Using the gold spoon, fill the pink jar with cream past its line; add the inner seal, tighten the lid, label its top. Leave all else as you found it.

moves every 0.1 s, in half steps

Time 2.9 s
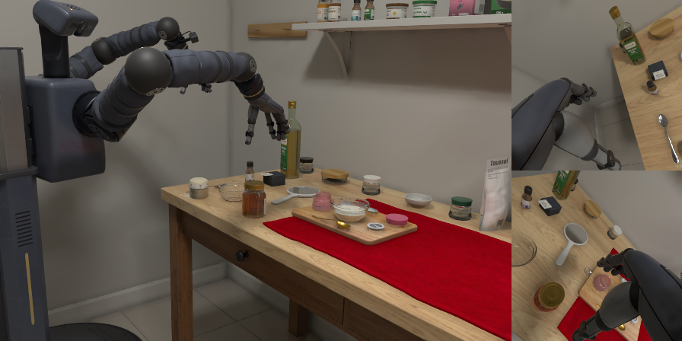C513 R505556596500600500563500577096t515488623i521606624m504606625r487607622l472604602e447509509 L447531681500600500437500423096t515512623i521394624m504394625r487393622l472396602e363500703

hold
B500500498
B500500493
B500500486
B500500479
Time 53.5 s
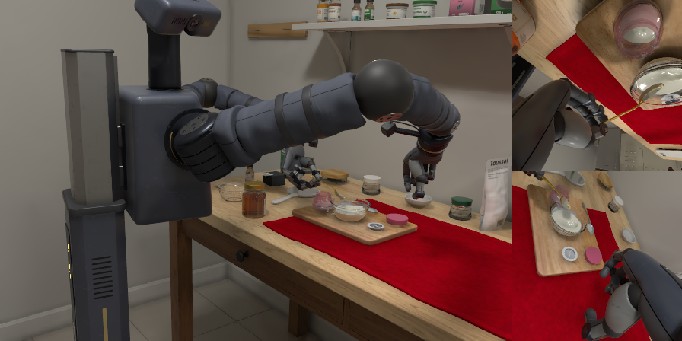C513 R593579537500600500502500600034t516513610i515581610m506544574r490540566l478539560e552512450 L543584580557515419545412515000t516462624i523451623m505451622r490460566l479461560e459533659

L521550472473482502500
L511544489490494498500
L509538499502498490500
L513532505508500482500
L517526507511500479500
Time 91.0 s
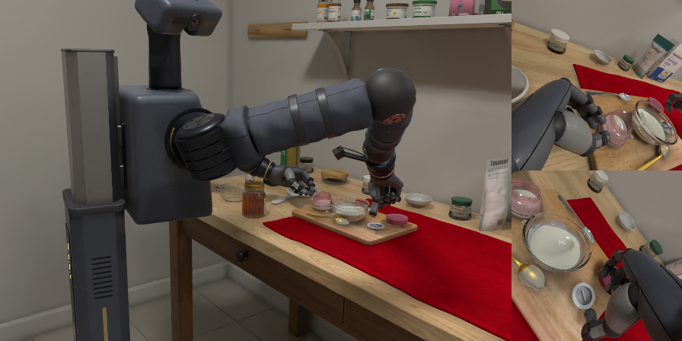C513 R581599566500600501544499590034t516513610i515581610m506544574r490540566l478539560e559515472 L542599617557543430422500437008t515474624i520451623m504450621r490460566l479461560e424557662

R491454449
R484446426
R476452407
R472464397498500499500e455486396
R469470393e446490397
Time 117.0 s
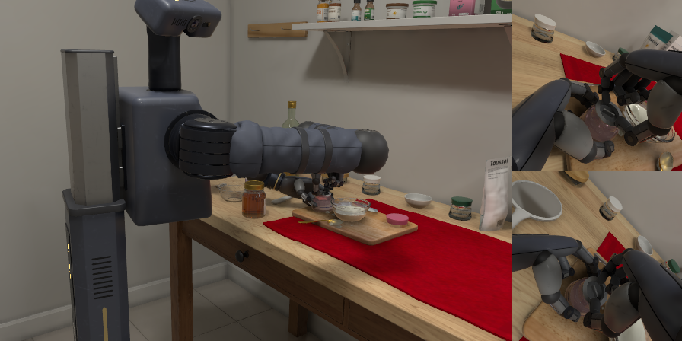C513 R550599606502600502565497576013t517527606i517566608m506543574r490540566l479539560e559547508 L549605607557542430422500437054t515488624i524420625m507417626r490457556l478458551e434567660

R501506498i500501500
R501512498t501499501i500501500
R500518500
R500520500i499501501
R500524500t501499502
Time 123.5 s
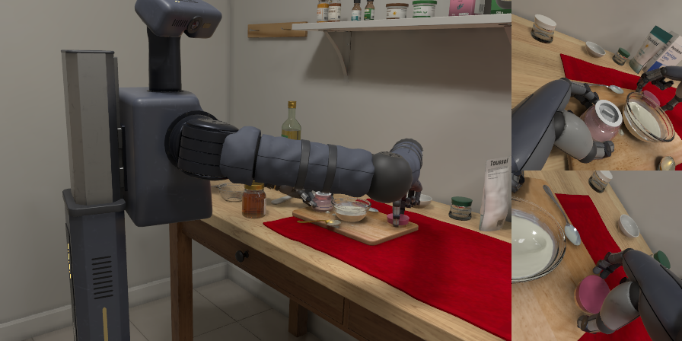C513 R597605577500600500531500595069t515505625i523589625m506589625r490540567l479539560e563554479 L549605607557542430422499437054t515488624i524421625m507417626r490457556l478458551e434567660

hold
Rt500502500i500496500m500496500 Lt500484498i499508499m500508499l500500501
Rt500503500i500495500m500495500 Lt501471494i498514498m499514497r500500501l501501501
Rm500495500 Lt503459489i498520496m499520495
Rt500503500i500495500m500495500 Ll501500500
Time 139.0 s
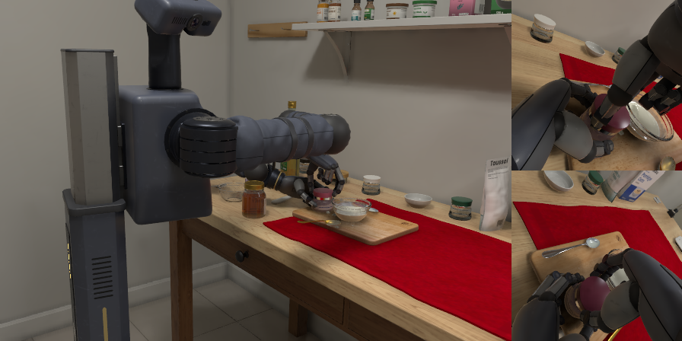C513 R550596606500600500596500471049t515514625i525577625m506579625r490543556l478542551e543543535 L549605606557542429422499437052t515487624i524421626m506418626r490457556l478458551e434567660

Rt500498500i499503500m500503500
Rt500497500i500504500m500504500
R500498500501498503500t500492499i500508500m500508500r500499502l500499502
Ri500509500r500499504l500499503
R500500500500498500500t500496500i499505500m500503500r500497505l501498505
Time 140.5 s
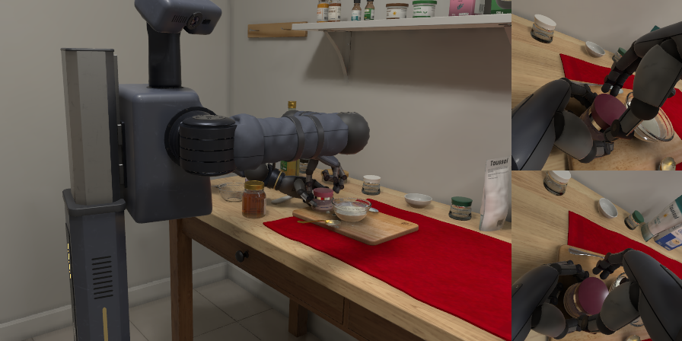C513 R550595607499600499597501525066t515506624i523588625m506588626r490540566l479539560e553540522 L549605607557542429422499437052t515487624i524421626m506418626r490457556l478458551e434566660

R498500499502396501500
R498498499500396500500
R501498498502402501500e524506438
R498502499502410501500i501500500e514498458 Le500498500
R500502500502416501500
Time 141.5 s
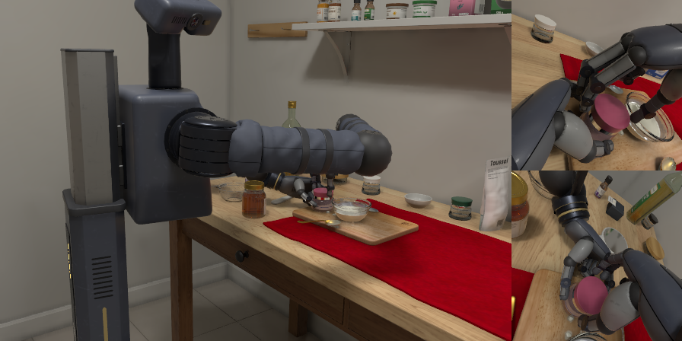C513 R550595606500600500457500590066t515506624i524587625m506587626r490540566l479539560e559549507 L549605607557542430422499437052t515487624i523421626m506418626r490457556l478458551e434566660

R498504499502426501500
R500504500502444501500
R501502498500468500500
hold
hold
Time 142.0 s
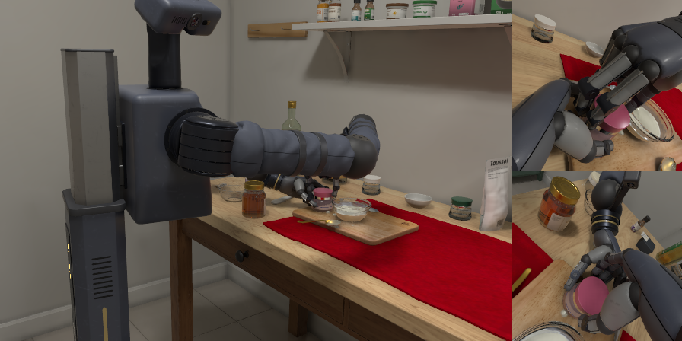C513 R549595606499600500423499564066t515506624i524587625m506587626r490540566l479539560e555552516 L549605607557542430422499437052t515487624i523421626m506418626r490457556l478458551e434566660

hold
hold
Rt500504500i500496500m500496500
Rt500505500i500495500m500495500
R502502501500502500500t500505500m500495500
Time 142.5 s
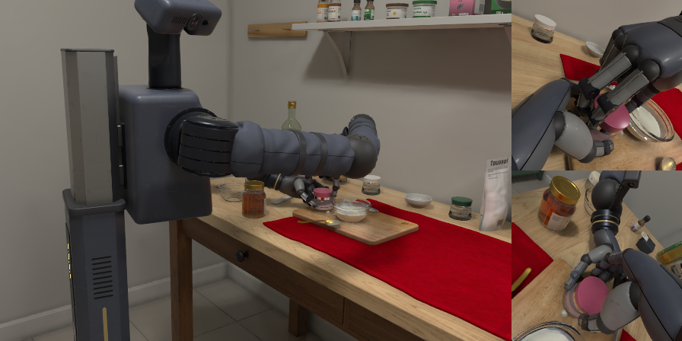C513 R549595606499600500423499564060t515509624i524584625m506585626r490540566l479539560e555552516 L549605607557542430422500437052t515487624i523421626m506418626r490457556l478458551e434566660

Rt500505500i500495500m500495500
R500500500500502500500i500495500m500495500
R500500500500506500500t500499500i500495500m500495500
R500500500500520500500i500495500m500499500 Lt504459488i498522495
R500500500500538500500t500509500i500497500m500496499
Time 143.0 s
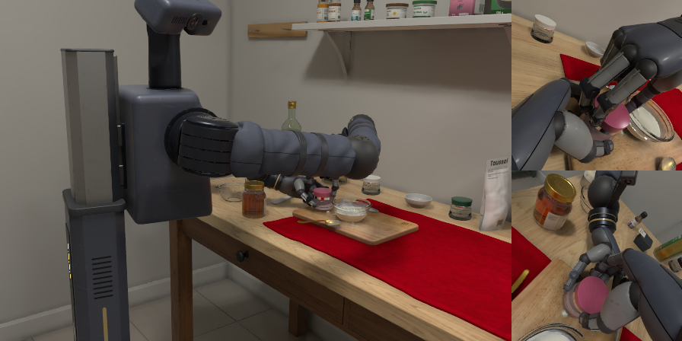C513 R549596606500600500428500570054t515510624i524578626m506580626r490540566l479539560e556552514 L549605607557542430422499437052t515487624i524421626m506418626r490457556l478458551e434566660

R500500500500548500500t502525496i499491498m500489497r500501498l500501498
R500500500500550500500t503539491i498484497m499482495r500500497l501500497
R499500502500550500500t504540489i498481496m499480494l501500497
R499498502500552500500t504541488i497479496m500478493r500500497l501501497e512476472
R499498502500552500500m500478493r500500497l501500498
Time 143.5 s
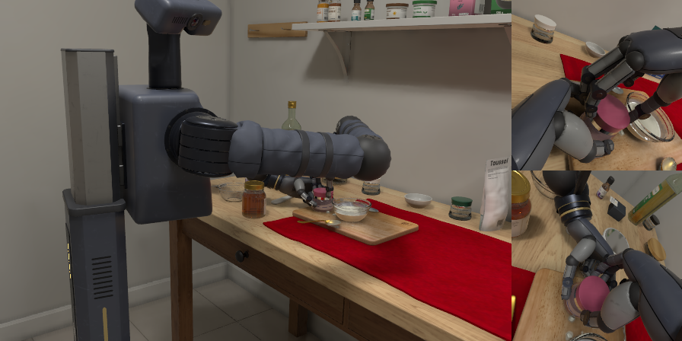C513 R549596606500600500467500595049t514514624i524577625m506579625r490540563l479539556e560549505 L549605607557542430422500437052t515487624i524421626m506418626r490457556l478458551e434566660

R499498502500550500500l500500498
R499500502499538502500t505541487r500500497l500500498
R500500500500524500500e502480494
R500498500500518500500r500501497l500501498
R500498500500518500500
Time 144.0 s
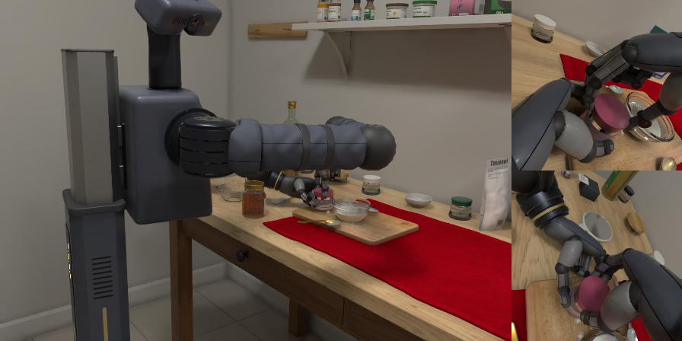C513 R549596606500600500498500600049t515514624i524577625m506579625r491540559l479540553e561544503 L549605607557542429422500437052t516487624i524421626m506418626r490457556l478458551e434566660

R499500502500518500500
R499500502500520500500i498479495r499501499l500501499
R499498502500532500500
R499498502500544500500
R499500502500550500500r500501499l500501499
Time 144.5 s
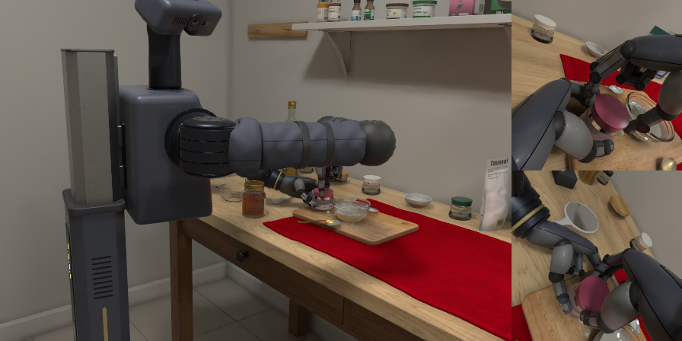C513 R549596606500600500525500597049t515514624i524577625m506579625r490542557l478541552e560542504 L549605607557542430422500437052t515487624i524421626m506418626r490457556l478458551e434566660

R500500500499550502500
R500498500500538500500e494488519
R499498502498526499500
R500498500498520499500
R500500500500518500500
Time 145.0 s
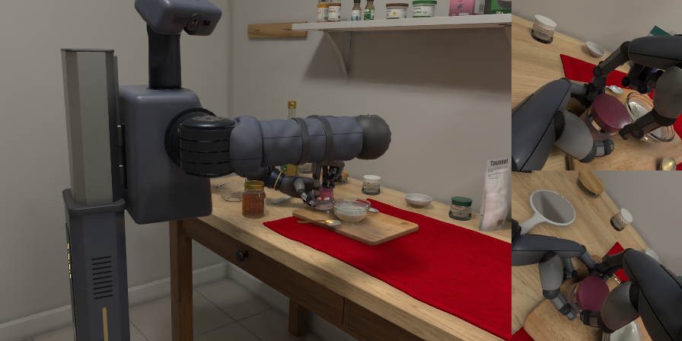C513 R549596607500600500554500584049t515514624i524577625m506579625r490542556l478542551e559540508 L549605607557542430422500437052t516487624i524421626m506418626r490457556l478458551e434566660

R500500500500516500500
R500498500500518500500
R500498500500532500500
R499500502499544502500
R499500502499550502500e482494542
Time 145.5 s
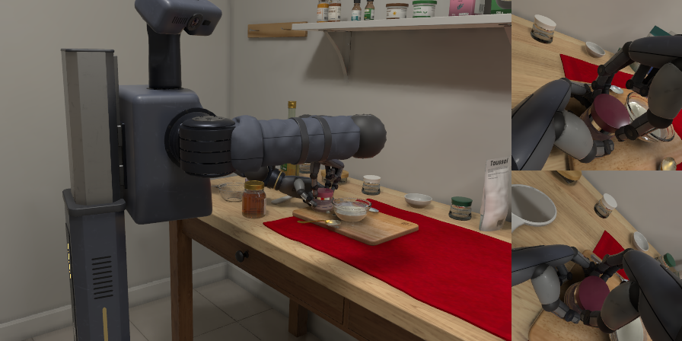C513 R550596607499600500574500567049t515514624i524577625m506579625r490542556l478542551e557540513 L549605607557542430422500437052t515487624i524421626m506418626r490457556l478458551e434566660

R500500500498552499500
R500498500498552499500
R500500500500552500500
R500500500500552500500
R500500500497552501500
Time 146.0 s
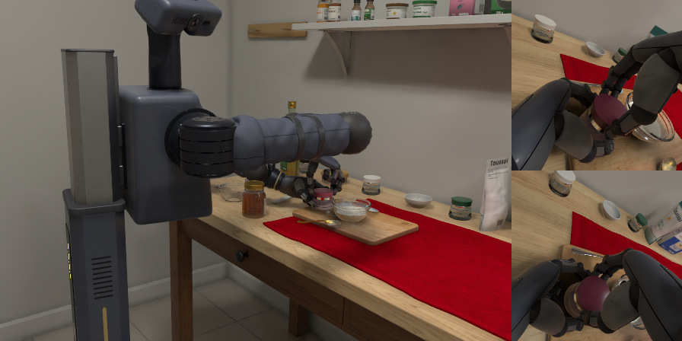C513 R550596607500600501597500525049t515514624i524577625m506579625r490542556l478542551e552540523 L549605607557542430422500437052t515487624i524421626m506418626r490457556l478458551e434566660

R499500502497552501500 Lt502459488
R499500502500552500500t506541487i497479495r500501500
R500500500500552500500
R500500500499548502500
R500500500499528502500
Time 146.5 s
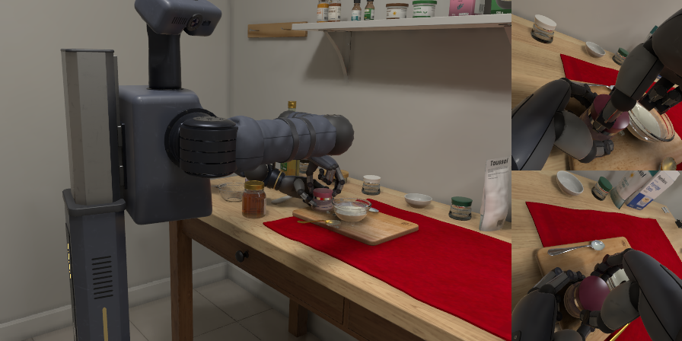C513 R550596607500600500597500477049t515514624i524577625m506579625r490543556l478542551e544543534 L549605607557542430422499437052t515487624i524421626m506418626r490457556l478458551e434566660

R500498500500510500500
hold
hold
hold
hold
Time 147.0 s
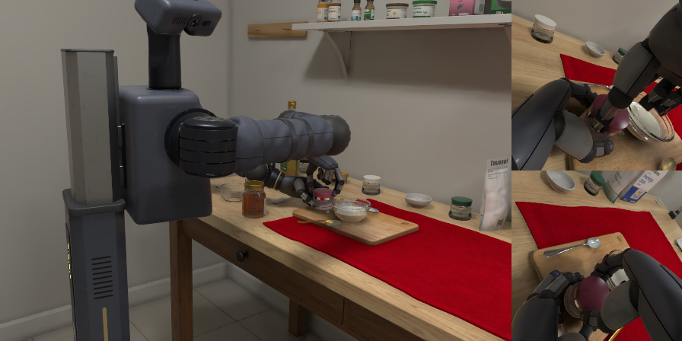C513 R550596607500600500596500473049t515514624i524577625m506579625r490543556l478542551e543544535 L549605607557542429422499437052t515487624i524421626m506418626r490457556l478458551e434566660

Rt504533492i498483497m500483496
Rt501513498i499493499m500493498
Rt500499500i500501500m500501500
Rt500498500i500502500m500502500
Rt500497500i500503500m500503500
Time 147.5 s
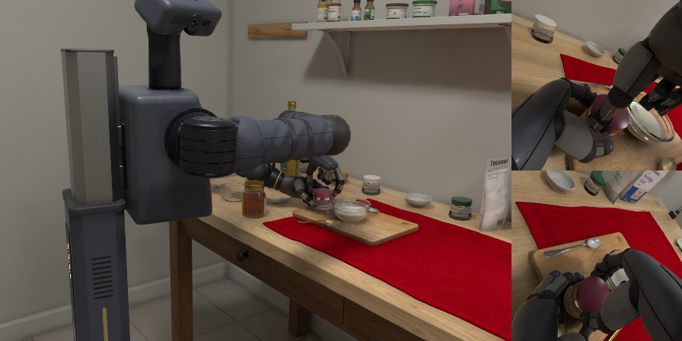C513 R550596607500600500596500473054t515511624i524579625m505581626r490543556l478542551e543544535 L549605607557542429422499437052t515487624i524421626m506418626r490457556l478458551e434566660

Rt501497500i500504500m500503500
Rt500491500i500510500m500510500r500500503l500500502
Rt500494500i500507500m501508500r500500504l501498505
Rt500497500i499503500m501503500r500499504l501497505
Rt500501500r500497504l501498505
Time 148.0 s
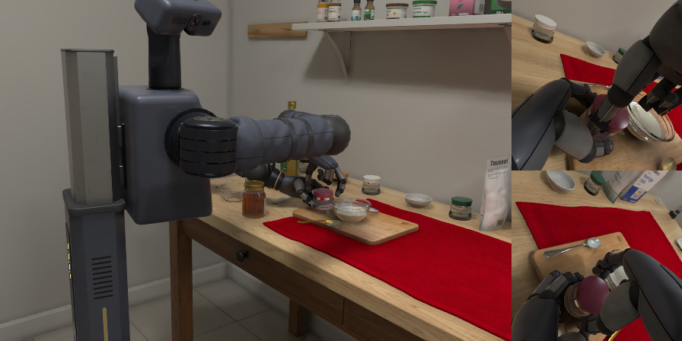C513 R550596607500600500596500473069t515504624i524588626m506590626r490543560l479540555e543543535 L549605607557542430422499437052t515487624i524421626m506418626r490457556l478458551e434566660

Rr500497504l500500503
Rt500501500l500500502
R500500500500498500500t500501500r500500502l500500502
R501498498499480502500r500500502
R501498498499458502500
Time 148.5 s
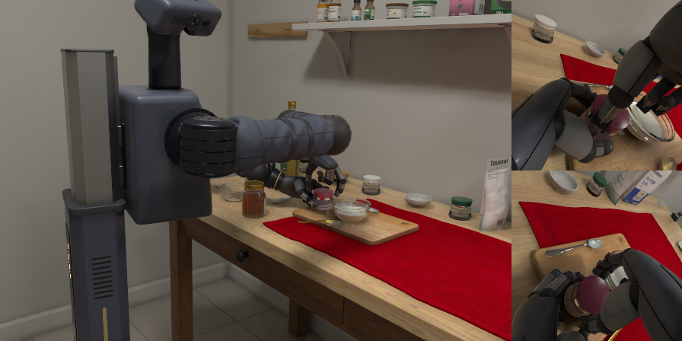C513 R550596607499600500598500479067t515506624i523587626m506588626r490540564l479540559e544543534 L549605607557542430422499437052t515487624i524421626m506418626r490457556l478458551e434566660

R501496498500432500500r500500502l500499501
R499496497502410501500e548484427
R499496497502400501500
R499496497502398501500e543494420
R498498499502396501500
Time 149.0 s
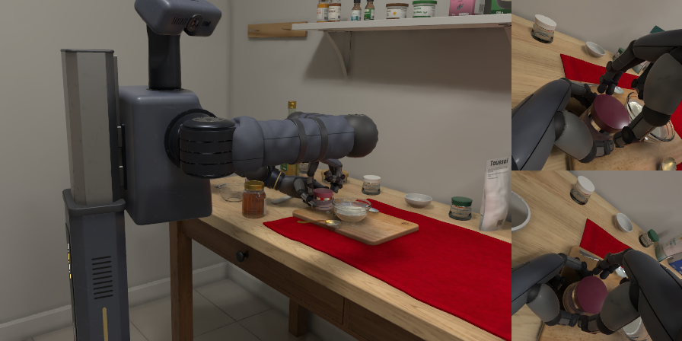C513 R550595606500600500583501556067t515506624i523587626m506588626r490540566l478539560e556541516 L549605607557542430422499437052t515487624i524421626m506418626r490457556l478458551e434566660

R498500499502396501500
R501500498502404501500e521502446
R501500498501414503500i501501500
R502500501501418503500e507506479
R502502501502420501500
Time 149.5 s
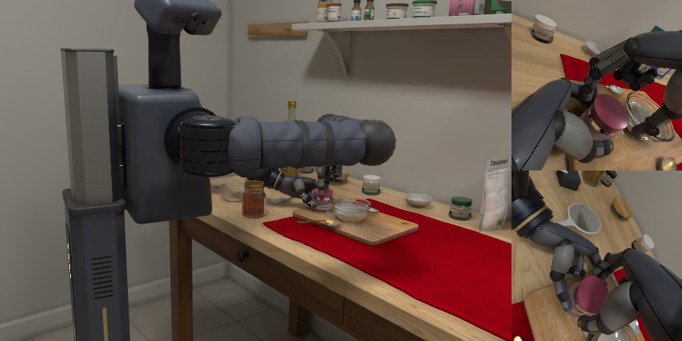C513 R549595606499600499510501600066t515506624i524587626m506587626r490540566l478539560e561542503 L549605607557542430422499437052t515487624i524421626m506418626r490457556l478458551e434566660

R503500499502420501500
R501504498500418500500
R500504500500416500500
R500504500502420501500
R501504498502432501500
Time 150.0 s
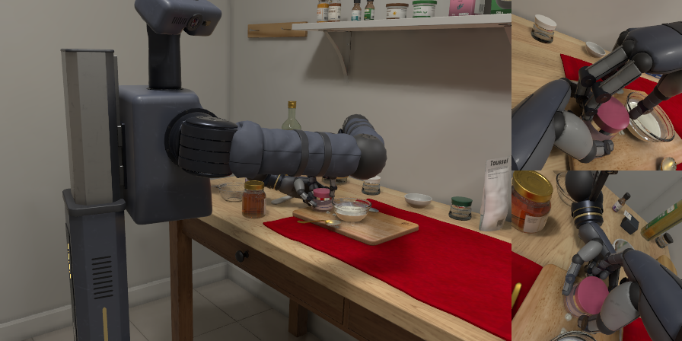C513 R549595606499600500439500579067t515506624i524588626m506588626r490540566l478539560e557551511 L549605607557542430422499437052t515487624i524421626m506418626r490457556l478458551e434566660

R501504498501452498500
R500502500501478498500
hold
R501500498500500500500
hold
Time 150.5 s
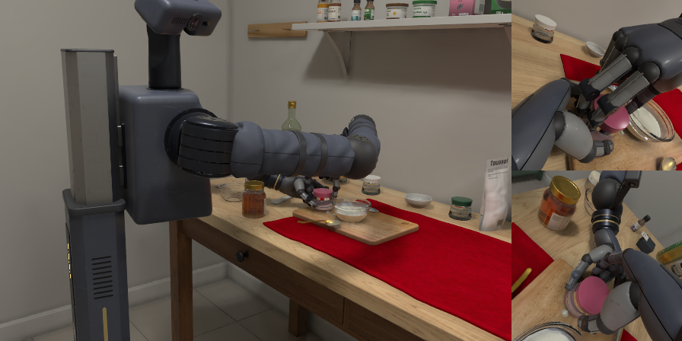C513 R549596606499600500424499564067t515506624i524588626m506588626r490540566l478539560e555552516 L549605607557542430422499437052t515487624i524421626m506418626r490457556l478458551e434566660

Rt500505500i500496500m500495500
R502500501500502500500 Lt504459488
Ri500496500m500495500
R500500500500502500500t500504500i500495500m500495500
Rt500504500i500495500m500495500
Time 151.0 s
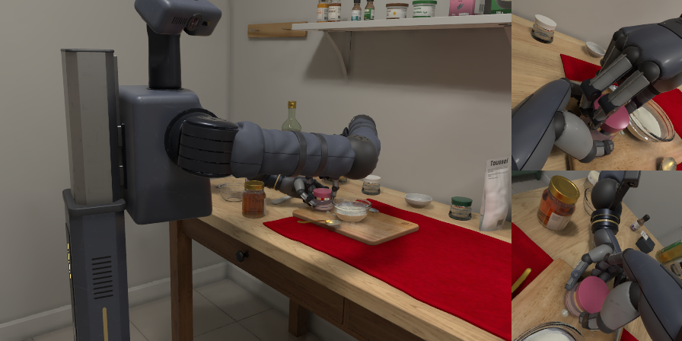C513 R549596606499600500424499565057t515511624i524584626m506583626r490540566l478539560e555552516 L549605607557542430422500437052t515487624i524421626m506418626r490457556l478458551e434566660

R500502500498502499500t500504500i500495500m500494500
R500502500498510499500t500499500i500495500m500500499
R500500500500528500500t500499500i500499500m500499499
R503500499500542500500t501514498i499494499m500493498r500500499l501501499
R503500499500550500500t503530495i498488498m499485497r500500497l501500497
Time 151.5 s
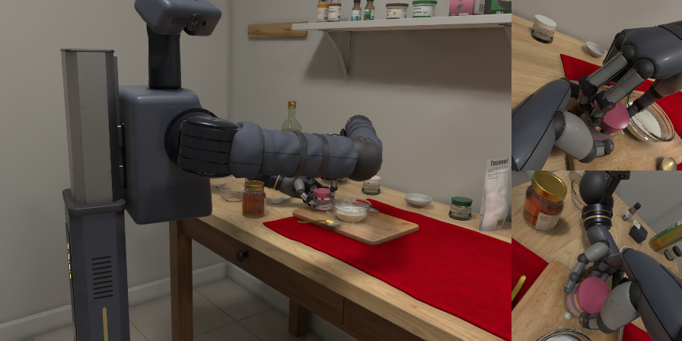C513 R549596606499600499438500578053t514512624i524578626m507581625r490540566l479539560e557552511 L549605607557542430422500437052t515487624i524421626m506418626r490457556l478458551e434566660

R502500501500552500500t504541489i498480496m499478494
R500498500500552500500r500500497l501500497
R502498501501552498500t505540488i497479495m499476493r500500497l501500497e511476474
R504498502501554498500t508540488r500500497
R504498502500548500500r500500497l500500498
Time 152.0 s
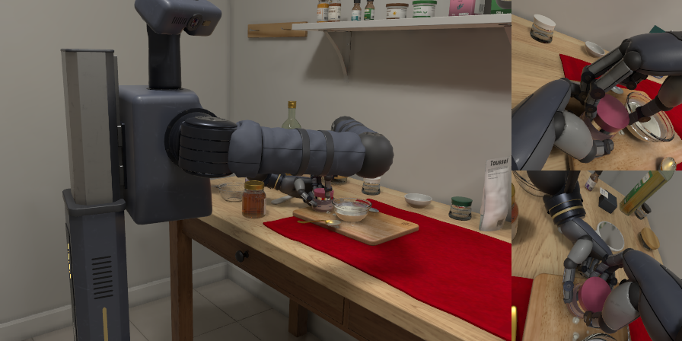C513 R549596606499600500480500598048t509515624i525575625m507580625r491540561l480539555e560548503 L549605607556542429422499437052t515486624i524421626m507417626r490457556l478458551e434566660

R504498502500534500500t512540488r500500497l500500498e503478493
R502500501500486500500 L500500500500500500500m499523494
R503500499t517540488r500501498l500501498
hold
hold
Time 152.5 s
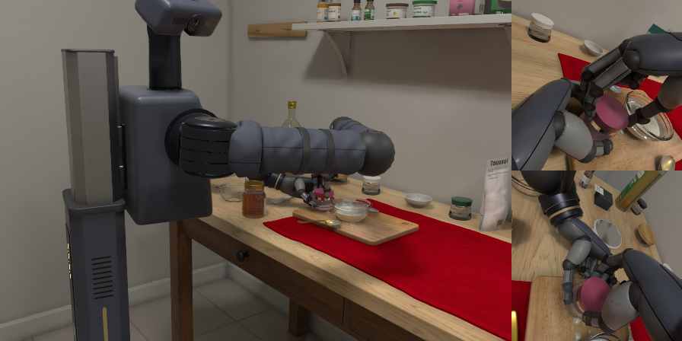C513 R549596606499600500481500598048t511514624i525575625m507580625r491540558l479540552e560547503 L549605607555542428421499439052t514486624i524421626m507417626r490457556l478458551e434565660

Rr499501499l500501499
hold
R500500500500508500500
R500500500500516500500t513541487r500501499l500501499
R500498500500520500500
